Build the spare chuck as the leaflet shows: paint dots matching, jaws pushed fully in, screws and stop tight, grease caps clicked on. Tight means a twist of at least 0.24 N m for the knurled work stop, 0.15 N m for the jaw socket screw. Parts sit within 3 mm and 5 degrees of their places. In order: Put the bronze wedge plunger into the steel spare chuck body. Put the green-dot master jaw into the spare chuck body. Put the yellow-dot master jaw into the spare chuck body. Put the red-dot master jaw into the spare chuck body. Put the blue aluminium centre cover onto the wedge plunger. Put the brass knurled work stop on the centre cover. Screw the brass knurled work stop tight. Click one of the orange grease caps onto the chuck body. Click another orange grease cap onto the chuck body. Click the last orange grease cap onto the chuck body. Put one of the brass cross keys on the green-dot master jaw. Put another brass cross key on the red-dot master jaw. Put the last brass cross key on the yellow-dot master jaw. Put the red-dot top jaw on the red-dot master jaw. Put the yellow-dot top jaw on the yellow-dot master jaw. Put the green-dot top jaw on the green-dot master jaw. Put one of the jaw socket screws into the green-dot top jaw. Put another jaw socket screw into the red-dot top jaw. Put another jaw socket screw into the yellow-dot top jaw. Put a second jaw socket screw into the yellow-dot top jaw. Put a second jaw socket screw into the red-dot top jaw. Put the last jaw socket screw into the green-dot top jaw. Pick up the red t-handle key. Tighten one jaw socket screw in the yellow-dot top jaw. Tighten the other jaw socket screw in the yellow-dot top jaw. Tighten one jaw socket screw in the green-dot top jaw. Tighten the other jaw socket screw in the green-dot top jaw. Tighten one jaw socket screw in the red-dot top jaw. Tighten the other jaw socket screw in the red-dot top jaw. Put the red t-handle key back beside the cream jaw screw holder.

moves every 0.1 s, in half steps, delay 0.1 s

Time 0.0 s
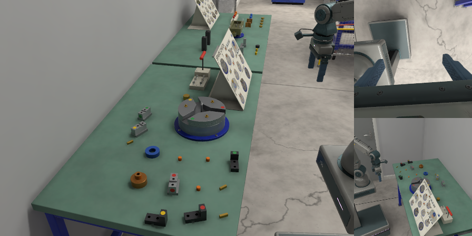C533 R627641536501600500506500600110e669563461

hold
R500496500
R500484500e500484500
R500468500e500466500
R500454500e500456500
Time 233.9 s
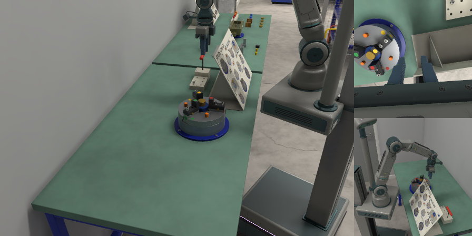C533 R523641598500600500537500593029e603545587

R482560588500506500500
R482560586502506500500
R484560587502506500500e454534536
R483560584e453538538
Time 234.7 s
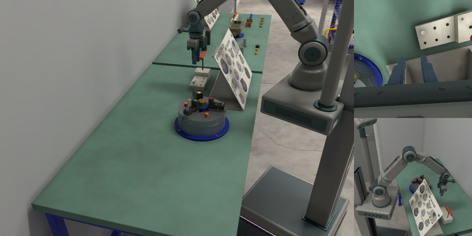C533 R515670634500600500545500590029e582561605

R494590533
R494582523500502500500
R499562512
R499538504
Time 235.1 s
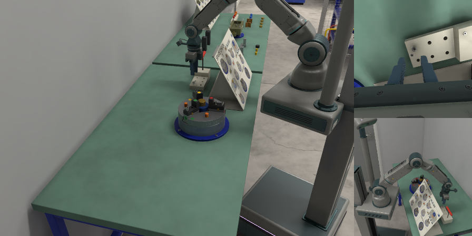C533 R513689642500600500546500589029e573573612

R500516500
hold
hold
hold
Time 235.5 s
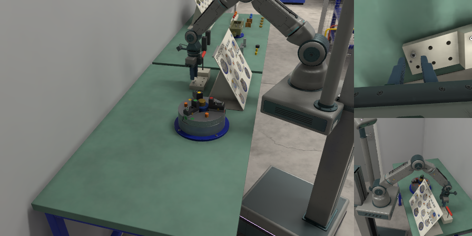C533 R513694642500600500546500589029e571576614

R502506499
R502514499
R502526500
R500530500
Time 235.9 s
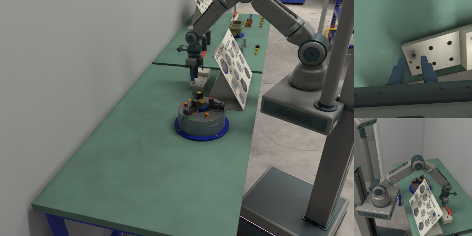C533 R514696642500600500546500589029e571576614

R500526500
R500518498502500500471
R500510500
R500502500
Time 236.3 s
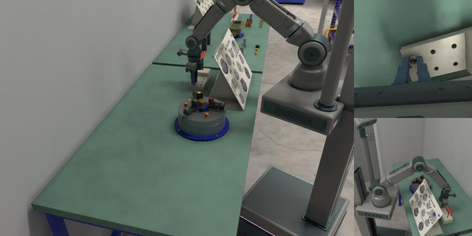C533 R514701642500600501546500589012e569580614

hold
R502500500
R502490500
R500478500
R500464500
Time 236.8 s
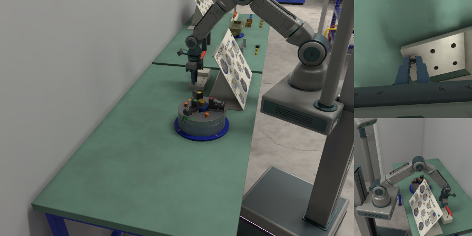C533 R514699642500600501546500589012e570578614

R500454498500502500500
R500442484498510500500
R497438464498518500500
R495446437500532500500
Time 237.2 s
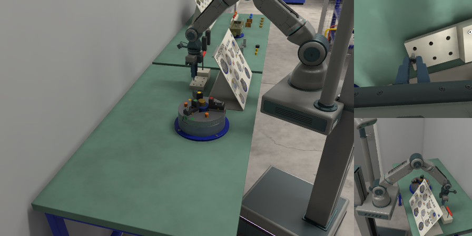C533 R514689640500600500551500586012e573573612

R493458414500546500500
R494464403500552500500
R494464403500552500500
R493464405500552500500
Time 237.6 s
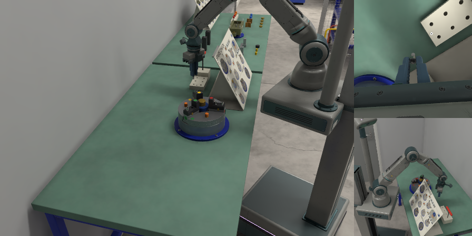C533 R513680621500600500576500565012e575565598

R491464405498552500500
R492466403498552500500
R493466405500552500500
R493464405500552500500
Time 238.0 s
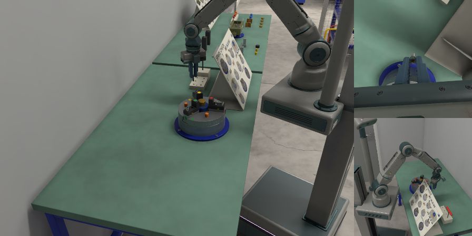C533 R511672600500600500595500530012e578560583

R494464403500550500500
R494466403500550500500
R492468403500552500500
R492470403500554500500
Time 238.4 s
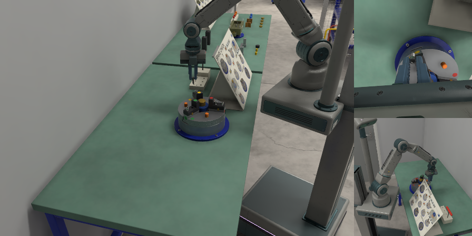C533 R510664579500600501600500492012e582557570

R492474403498554500500
R492480401498554500500
R492488401500554500500
R494500403500552500500
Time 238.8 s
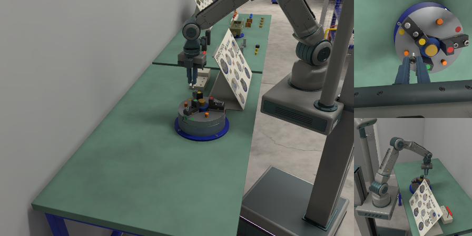C533 R509659555500600500586500448012e585558556

R494512412500548502500
R496538443500532500500
R498560475500514500500
R497554495
